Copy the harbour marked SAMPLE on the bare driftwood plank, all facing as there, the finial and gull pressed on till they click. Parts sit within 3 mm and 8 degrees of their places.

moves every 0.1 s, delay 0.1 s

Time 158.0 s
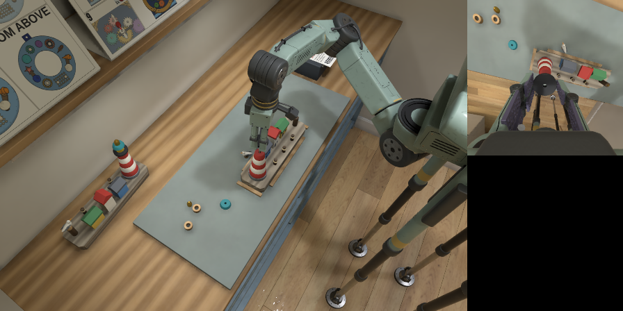C556 R520689393500600500531500595042e576654459

R500503501
R500504501
R500504500
R500504500
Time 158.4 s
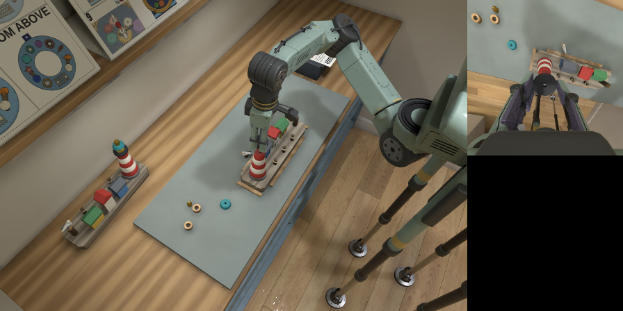C556 R520691393500600500531500595042e576654459

R500504500
R500504500
R500504500
hold
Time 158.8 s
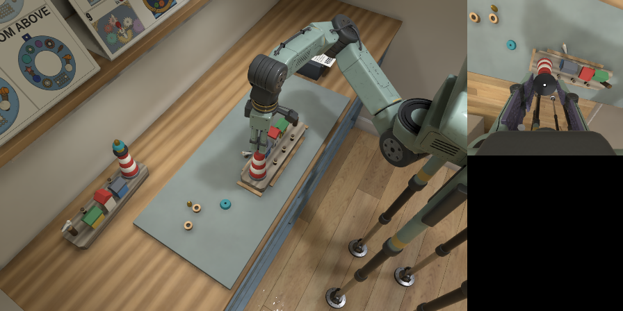C556 R520692393500600501531500595042e576655459

R500501500
hold
hold
R500506500
R500512500
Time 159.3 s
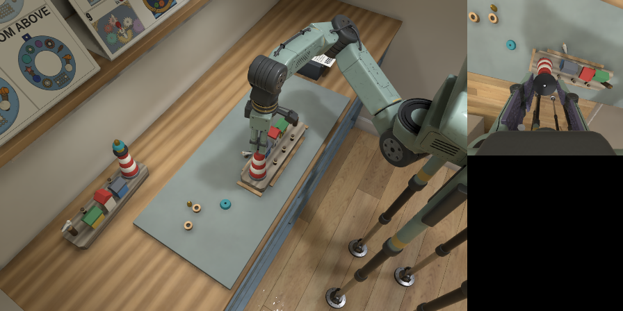C556 R520693393500600500531500595042e576655460

R500517500
R500518500e502506504
R500514500
R500509500500500500510
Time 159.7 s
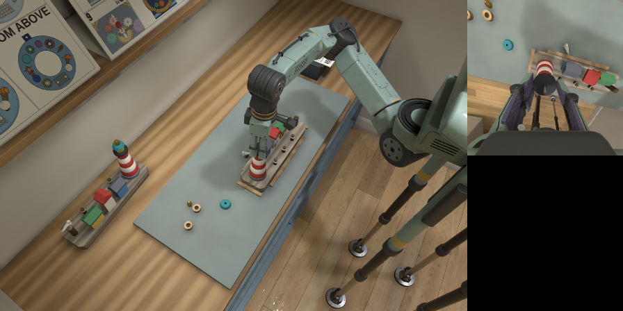C556 R520700393500600501531500595042e576658461

R500504501
hold
R500500500
hold
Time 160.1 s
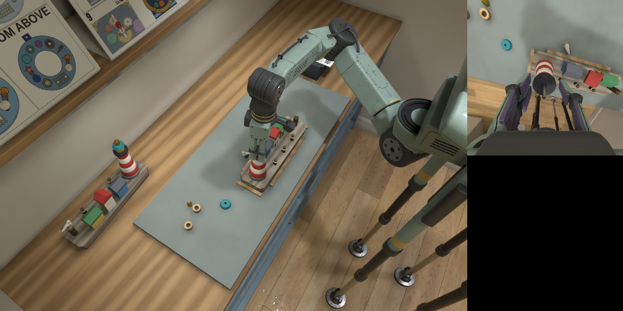C556 R520702393500600500531500595052e576659461

hold
R500494500
R500485501
R500472503
R501464506500500500488
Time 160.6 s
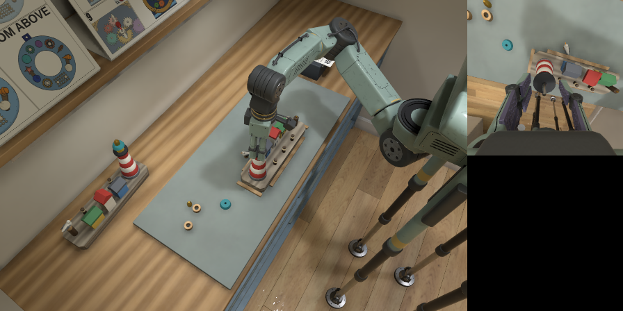C556 R520699394500600500531500595052e577658461

R502461516e511484499
R503468528e517489505
R503483540e521501512
R504501546e524513518
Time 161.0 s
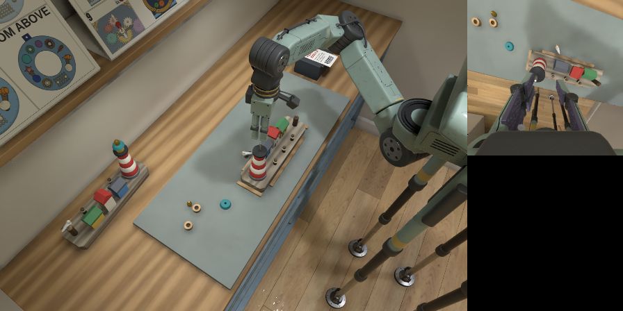C556 R521684400500600500531500595040e581652461

R504514549e531510518
R504520549e535505516
R504521547e531509514
R505522548e530508512
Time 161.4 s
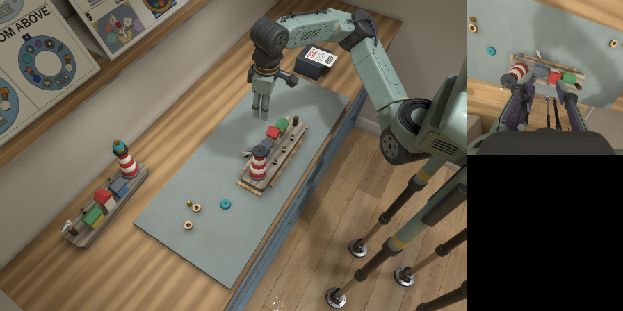C556 R522687421500600500531500595040e593656468

R504522547e530503509
R504520547e526507508
R504521548e521513508
R504521547e518517508
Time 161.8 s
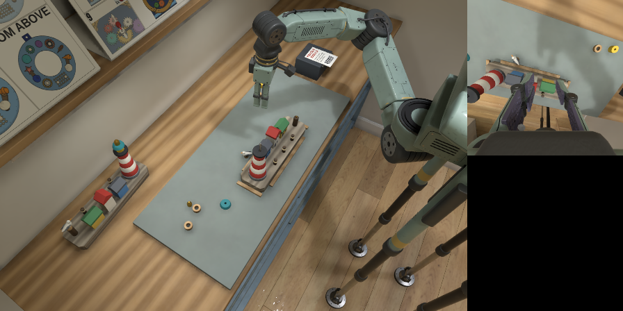C556 R524697442500600500531500595040e606660473

R504522547e519508505
R504521547e518500502
R504521548e515502502
R504521546
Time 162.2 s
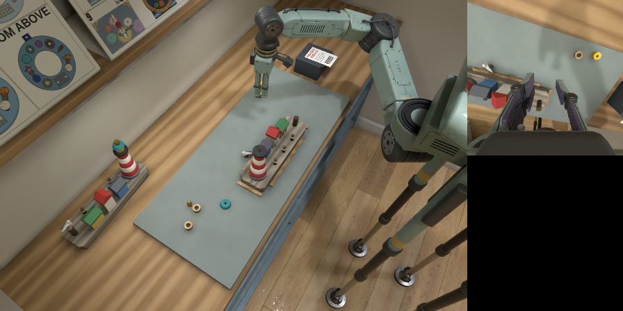C556 R526706462500600500531500595040e613664475

R504522548
R504521547
R504521546e503512503
R504523546e502510502
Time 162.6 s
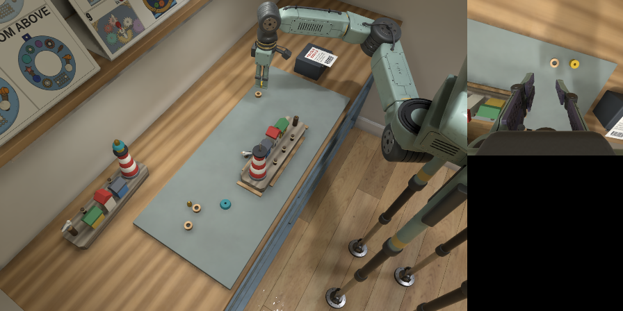C556 R528716483500600500531500595040e616670477

R503526539
R502527531
R501523518
R500517506
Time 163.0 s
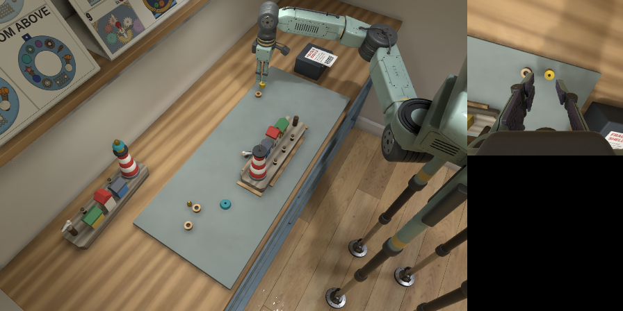C556 R529727500500600500531500595040e616676478

R499508500
R500503499500500500500
R500500499
hold
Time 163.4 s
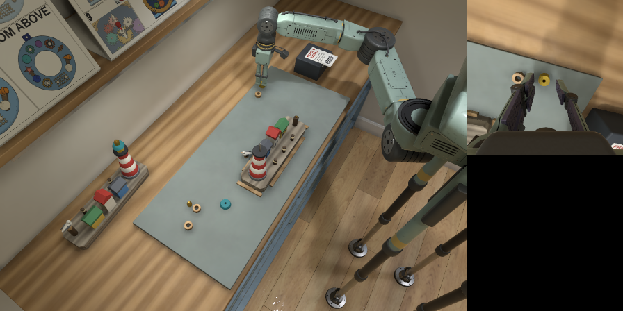C556 R529731502500600500531500595040e616678478

hold
hold
R500506499
R500513499
R500517499
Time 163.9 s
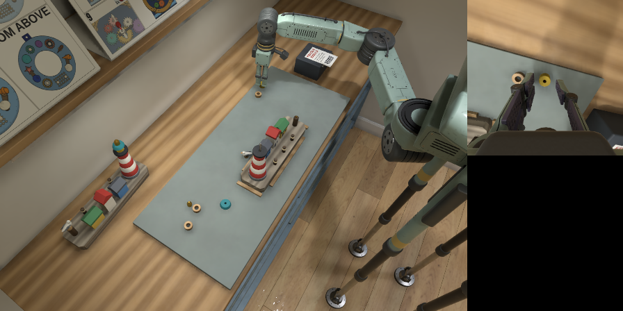C556 R529733501500600500531500595040e616679478

R500515500e500506501
R500510500e501501500
hold
hold
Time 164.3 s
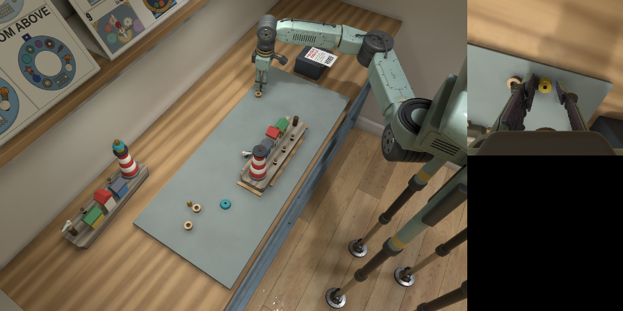C556 R529738501500600500531500595040e617681479

R500499500500500500471
hold
hold
hold
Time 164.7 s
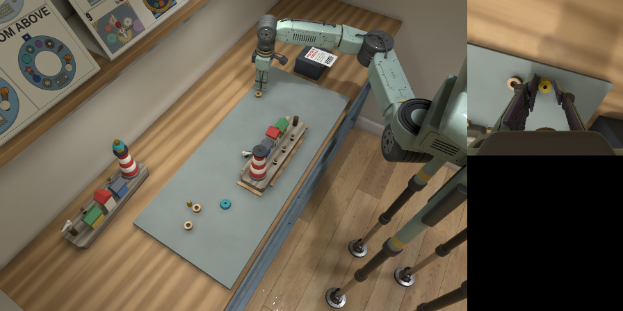C556 R529738501500600500531500595029e617681478

hold
hold
hold
hold
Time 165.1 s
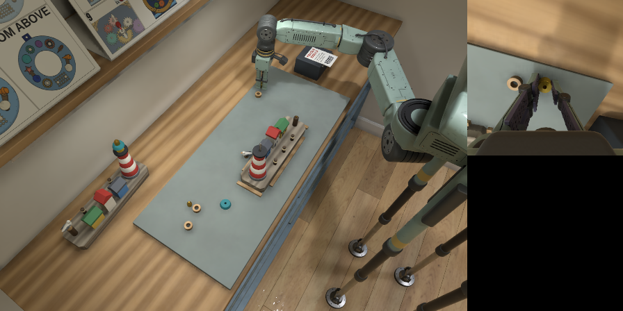C556 R529738501500600500531500595022e617681478

hold
hold
R500493500
R500484499
R499471494500501500500
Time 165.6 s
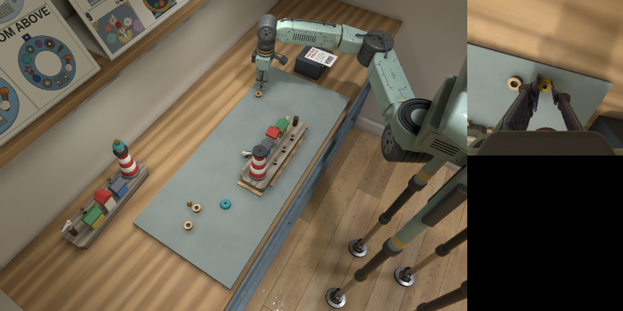C556 R529737501500600500531500595022e617681478

R498461487500502500500
R498458476500502500500e501475496
R497461465500503500500
R497468457500503499500
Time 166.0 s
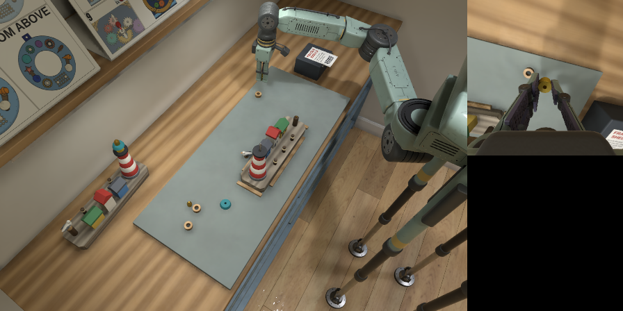C556 R529722496500600500533500594022e617673477

R496476453499504499500
R495479450499504500500e496485496
R495481448499503500500e494485496
R495482448499503500500e490485495
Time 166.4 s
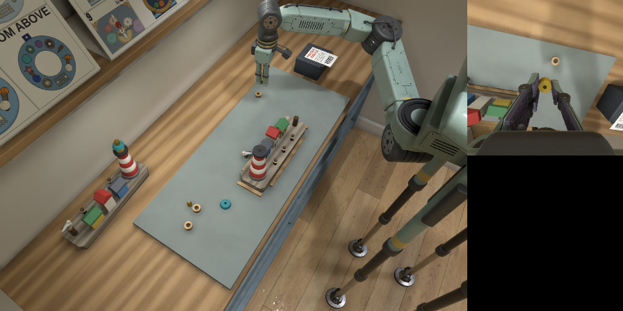C556 R527710476500600501538499593022e616666476

R495483448499504500500e488485494
R495483448499504500500e486484493
R495482447499503500500e484485493
R495482448499503500500e482484491
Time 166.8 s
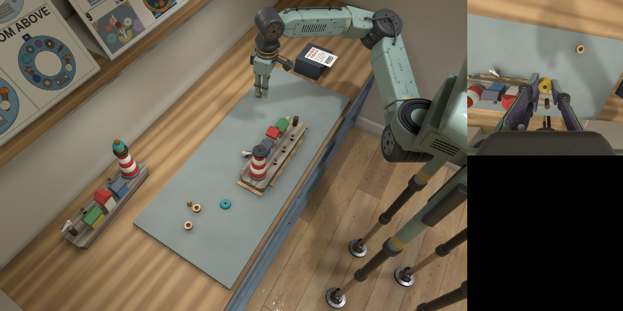C556 R525702453500600501543499590022e612659473

R495483449499504500500e481482489
R495482448499504500500e479481488
R495482448499504500500e476484487
R496482448499503500500e469495489
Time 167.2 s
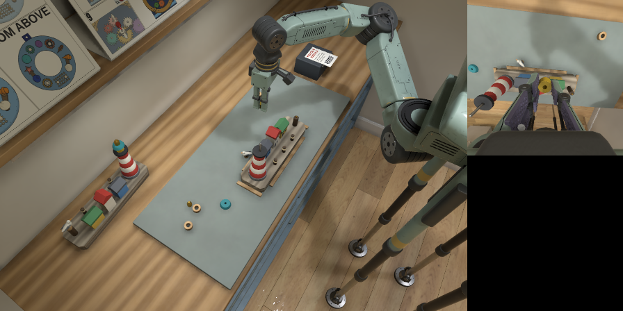C556 R523695431500600501548500588022e603651469

R496483449499503500500e468496488
R495484449500504500500e466495485
R496485450500503500500e465497483
R496492457499502500500
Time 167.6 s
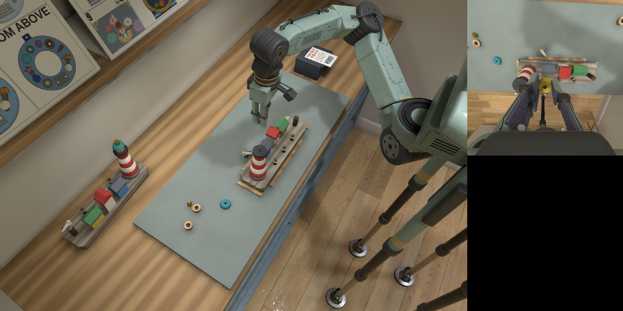C556 R521687408500600501552499585022e590647463

R497500466
R498508481
R499513493
R500510499
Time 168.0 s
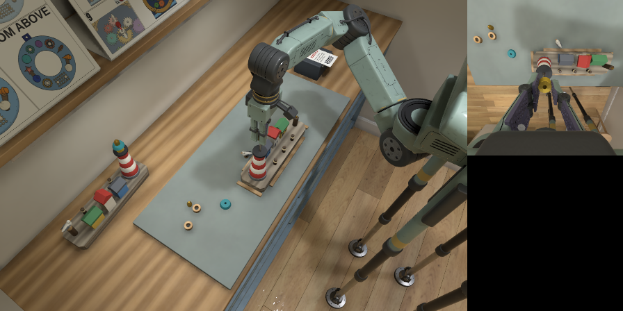C556 R520686393500600500554500584022e580646457

hold
hold
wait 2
R500501500
R500503500
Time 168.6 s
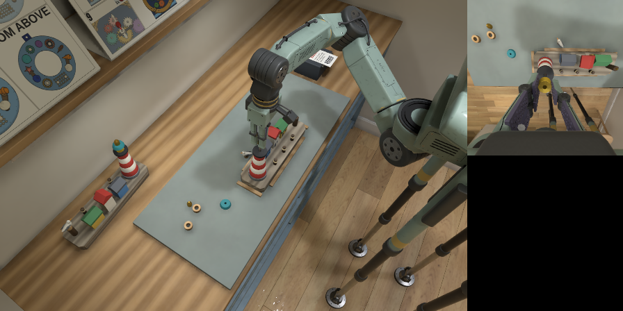C556 R520689393500600500554500584022e580648458

R500504500
R500505501
R500505500
R500504500
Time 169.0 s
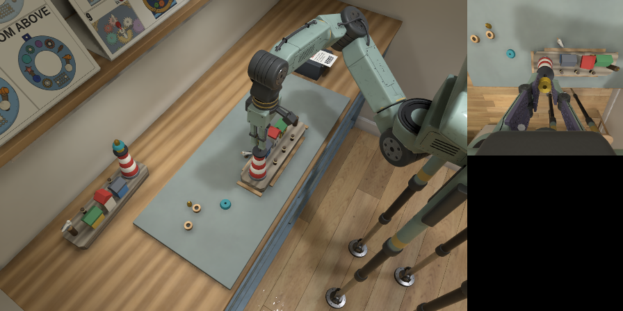C556 R520690393500600500554500584022e580648458

R500504500
R500504500
hold
R500501500
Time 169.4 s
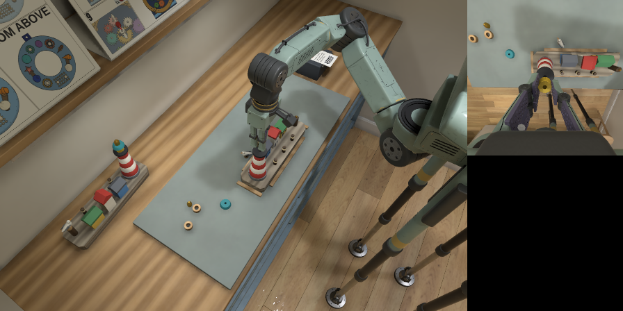C556 R520692393500600500554500584022e580649458

hold
hold
R500504500
R500509500
R500513500
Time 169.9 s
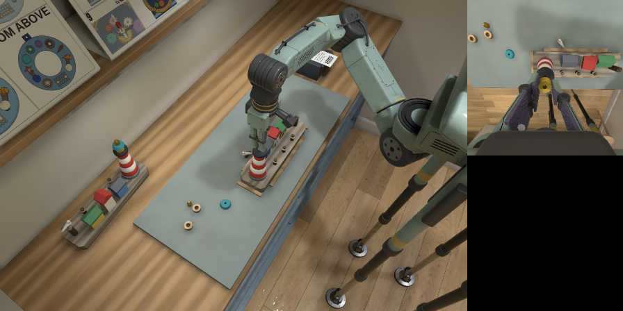C556 R520693393500600500554500584022e580650459

R500514500
R500512500e501501501
R500508500500500500510e501500500
hold
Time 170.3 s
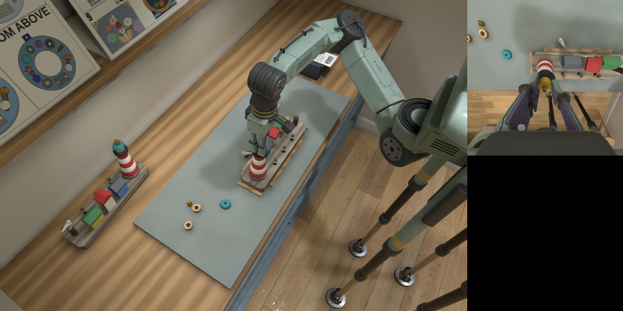C556 R520698393500600500554500584022e580651460

hold
hold
hold
hold
R500494500
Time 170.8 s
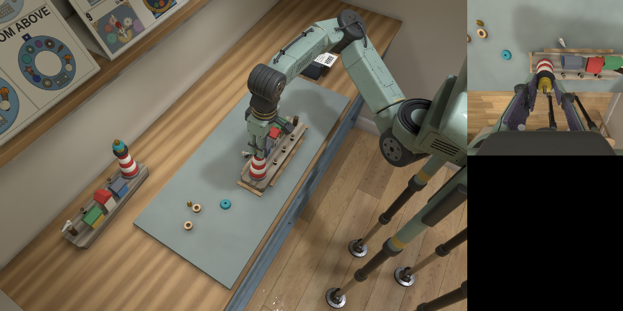C556 R520699393500600500554500584032e580651460

R500485500500501500500
R497473497500504500500
R493466494500507500518e487495490
R485473485500510500500e478496484
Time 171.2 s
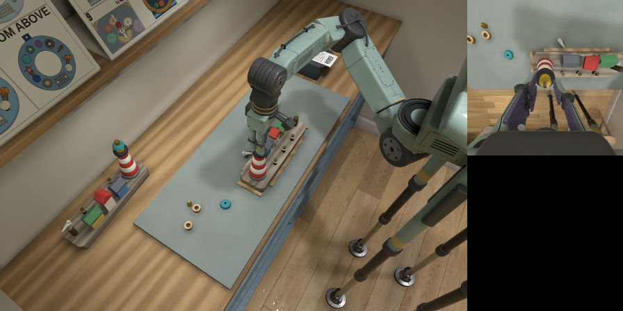C556 R520693393500600500556500583032e580649458

R476487478500513500500
R470504471501515500500e467500474
R467518469500517500500e462512475
R469530471500518500500
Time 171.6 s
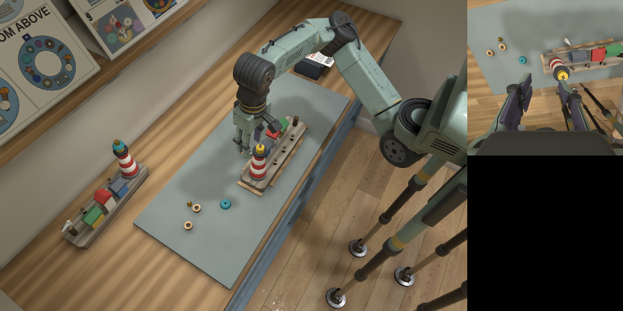C556 R511686384500600500570500571050e568648449

R472538474500518501500
R478544479500518501500
R483547484500517501500
R487550489500517501500e488516495
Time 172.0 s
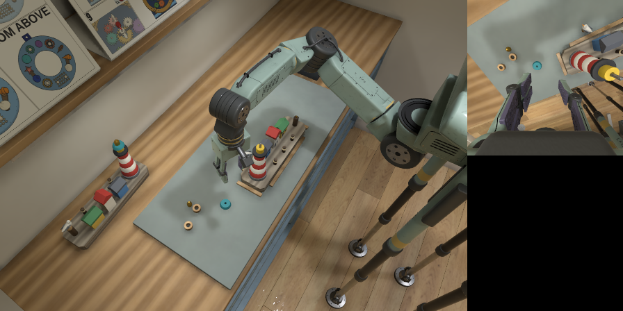C556 R499701373501600500587499550050e556654440

R491553491499518501500e491517498
R495551495499516501500e493518501
R498545498500511501500
R499534499500506501500
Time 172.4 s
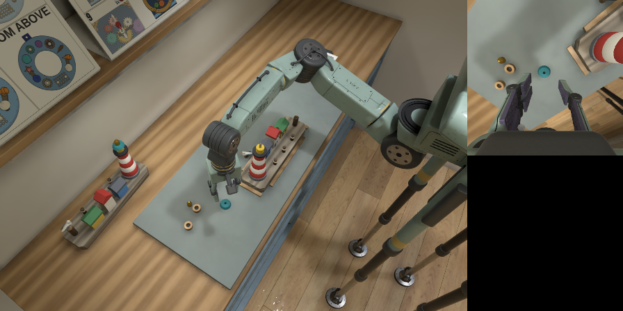C556 R495723369501600500596499527050e551661439

R499521500
R500509500
hold
R500500500
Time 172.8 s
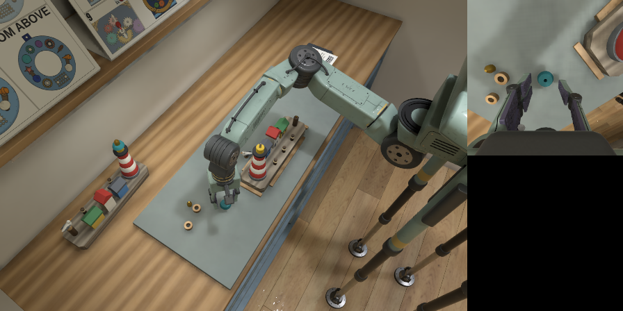C556 R494733368500600500598500522050e550666439

hold
R500501500
R500505500500501500500
R500510500
R500512500
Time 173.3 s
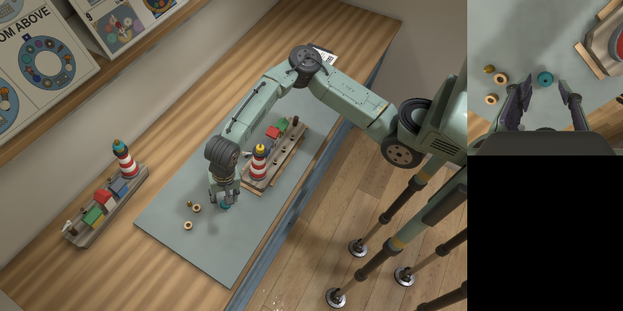C556 R494734368500600500598500521050e550666439

R500512500
R500507500
R500503500
hold
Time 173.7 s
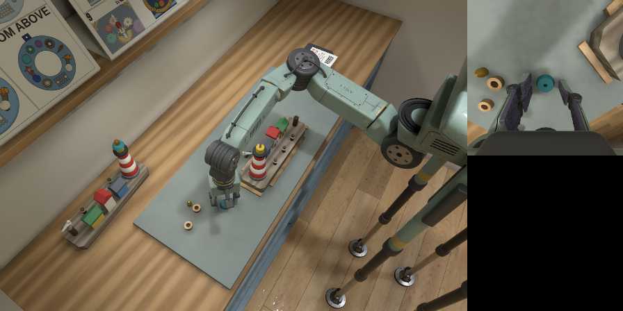C556 R494739368500600500598500521050e549669439

R500500500500500500480
hold
hold
hold
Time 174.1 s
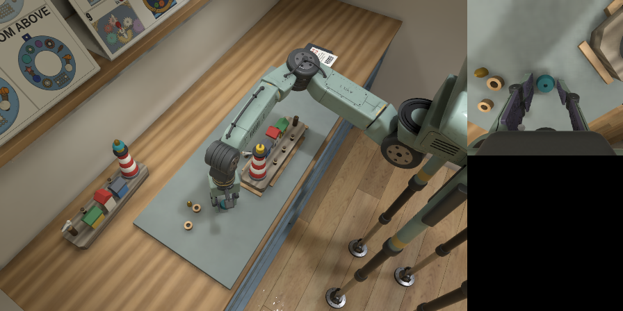C556 R494739368500600500598500521040e549669439

hold
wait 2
R500500500500500500496
hold
hold
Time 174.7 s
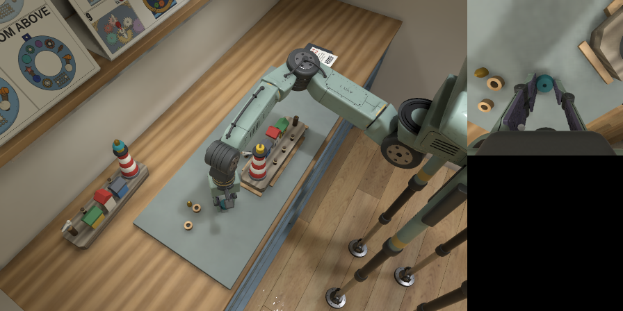C556 R494739368500600500598500521032e549669439

hold
hold
R500494500e502494500
R501486500500499500500e503490500
R501473501500496500500e505487501
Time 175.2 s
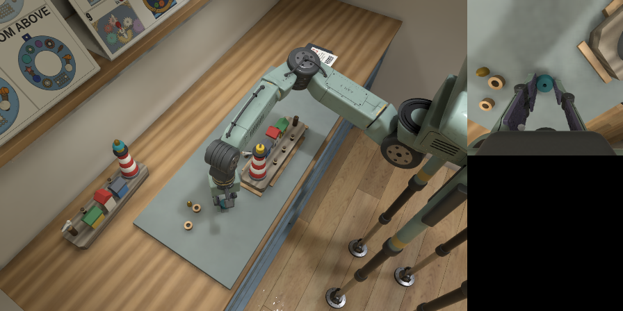C556 R494737368500600500598500521032e549668439

R501463502500494500500e506484500
R503456503500492500500e507481500
R505452504500489500500e508480500
R507451507500488500500e510480502
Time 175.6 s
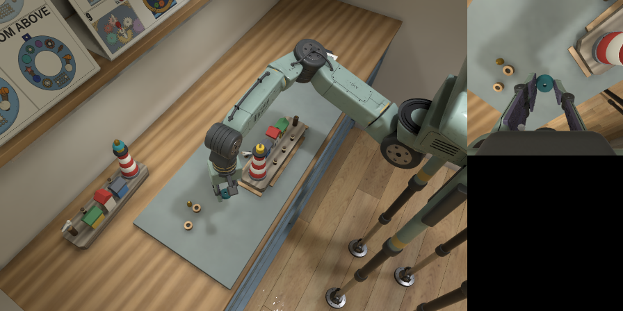C556 R495720369499600500595501531032e552661440

R510452510500489499500e512482504
R514454514500489499500e515483507
R519457517501488499500e518484510
R524462522501488499500e522487515
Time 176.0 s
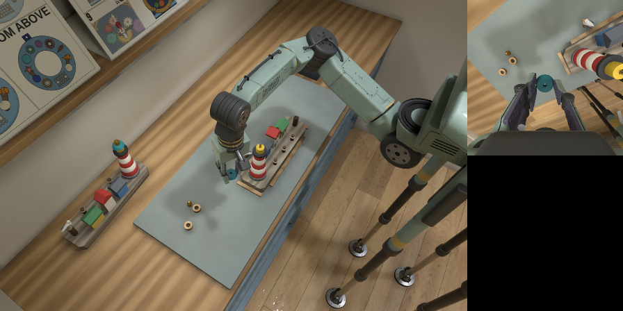C556 R500700374500600500588501547032e558653442

R528468526500488499500e526491520
R531477530500489499500
R532482531501489499500
R528492526500492499500
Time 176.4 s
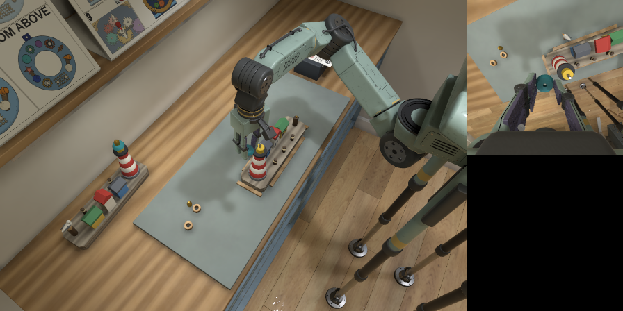C556 R513687386499600500579501562032e569649450

R520502519500495499500
R511510512
R504513505
R501509501
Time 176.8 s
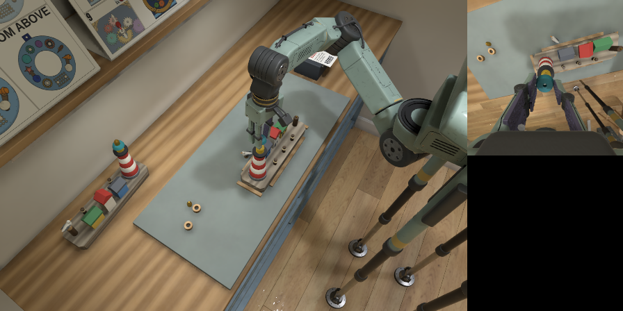C556 R520688393500600500574500567032e577652458

hold
hold
hold
R500502500
R500504500
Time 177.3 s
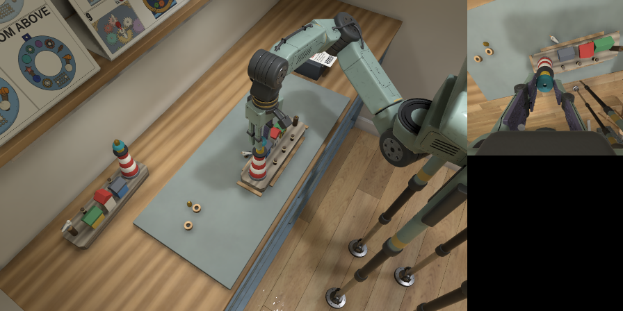C556 R520689393500600500574500567032e577653459

R500505500
R500505500
R500505500
R500505500
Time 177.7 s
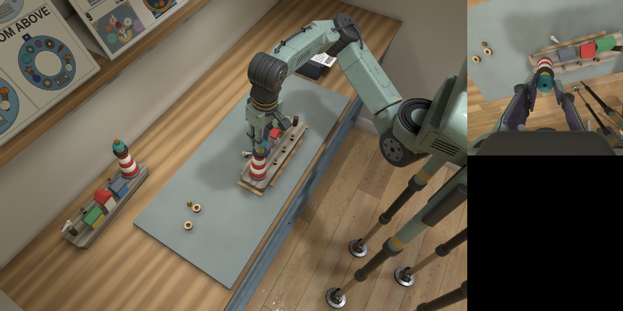C556 R520691393500600500574500567032e577654459

R499506500
R500506500
R500506500e502499501
R500505501
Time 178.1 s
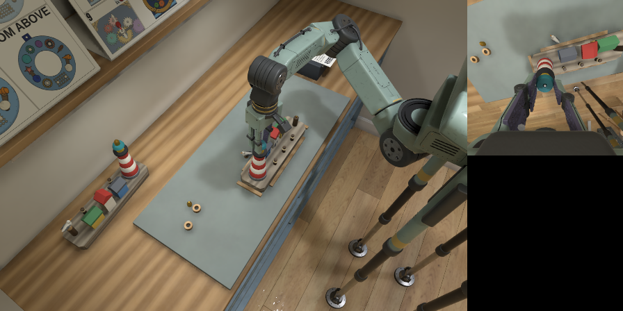C556 R520694393500600500574500567032e577655460

R500505500
R499505500
R499503500
R500500500
hold
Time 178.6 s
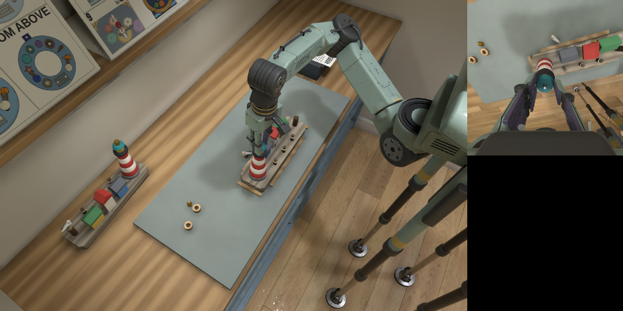C556 R520695393500600500574500567032e577655460

hold
hold
hold
hold
R500500500500500500510
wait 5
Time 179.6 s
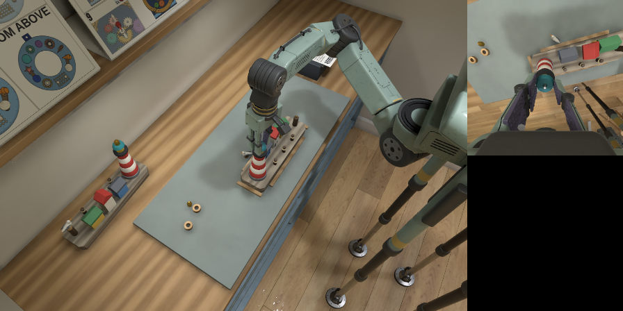C556 R520695393500600500574500567032e577655460

hold
hold
hold
hold
R500494500
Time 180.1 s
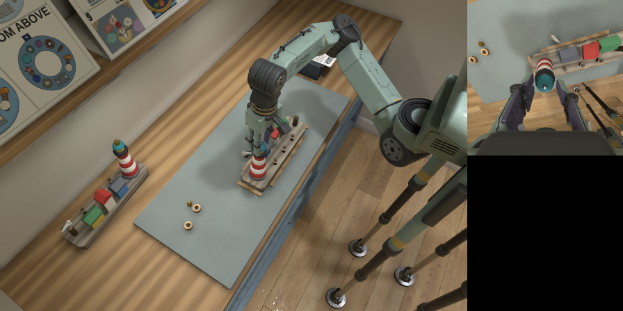C556 R520695393500600500574500567042e577655460

R498487500
R492480497
R484478492500499500490
R471487486
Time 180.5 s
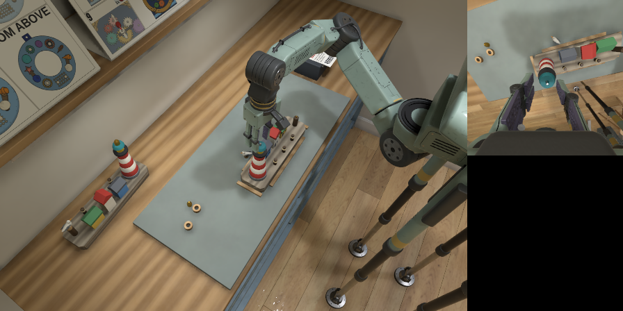C556 R518689392500600500574500567042e576653458

R460499481
R455510479e467500472
R455516480
R455518480
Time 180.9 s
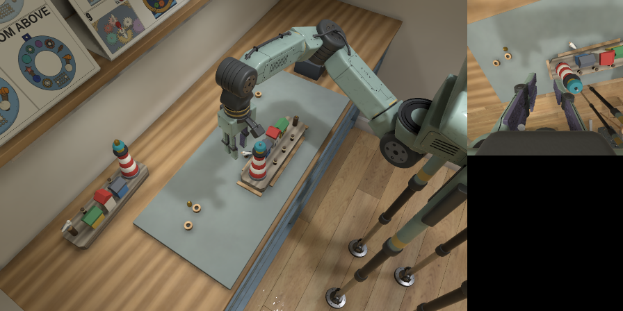C556 R501689384501600500574499568032e564651448

R455519480
R456521480
R457524480e474512468
R461529482e478512470
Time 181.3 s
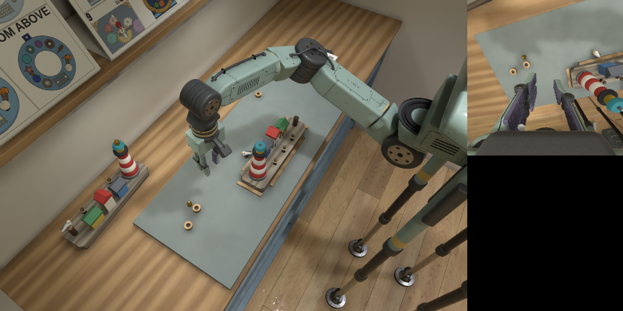C556 R482698376501600500574499567032e550656434

R466535485
R473542488
R480546491
R487548494
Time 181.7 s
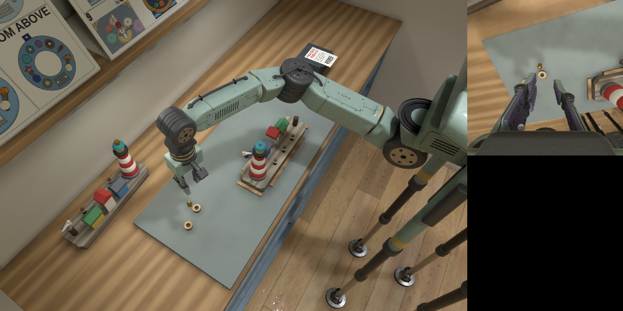C556 R469713369501600500574499567032e541664423

R493543497e496518501
R497533499
R499519500
R500509500
